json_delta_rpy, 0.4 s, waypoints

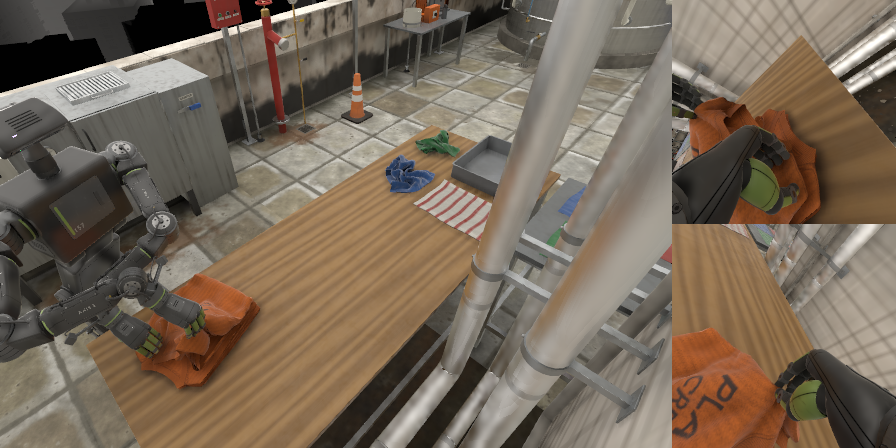R 568 -121 185, -5 -3 -100, 95 30 -5, 0, tips 18 48 121, 23 60 126, 4 53 124, -13 51 122, -28 52 109. L 396 -204 55, 2 14 -99, -100 10 0, 35, tips 15 -22 124, 21 -72 125, 4 -72 125, -13 -73 122, -28 -75 109. Base. Camera 1216 -457 1113, -33 65 -68, 91 42 -4

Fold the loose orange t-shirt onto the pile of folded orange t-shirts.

{"right": {"position": {"x": 0.0, "y": -0.1, "z": 0.5}, "thumb": {"thumb_x": 1.0, "thumb_y": 20.2, "thumb_z": -10.8}, "index": {"index_x": -2.7, "index_y": -19.6, "index_z": -8.0}, "middle": {"middle_x": 1.1, "middle_y": -4.8, "middle_z": -2.1}, "ring": {"ring_x": 0.0, "ring_y": 0.5, "ring_z": -0.1}, "little": {"little_x": 0.1, "little_y": 0.0, "little_z": 0.0}}, "left": {"position": {"x": -0.4, "y": -0.1, "z": -13.5}, "rotation": {"roll": 0.0, "pitch": 0.1, "yaw": 0.0}, "thumb": {"thumb_x": 0.2, "thumb_y": 0.5, "thumb_z": -0.1}, "index": {"index_x": 0.0, "index_y": -0.1, "index_z": -0.2}, "middle": {"middle_x": 0.0, "middle_y": 0.1, "middle_z": 0.0}, "ring": {"ring_x": 0.0, "ring_y": 0.1, "ring_z": 0.0}, "little": {"little_x": 0.1, "little_y": -0.3, "little_z": 0.0}}, "base": {"forward": 0.1, "left": -0.1, "turn_left": 0.0}}
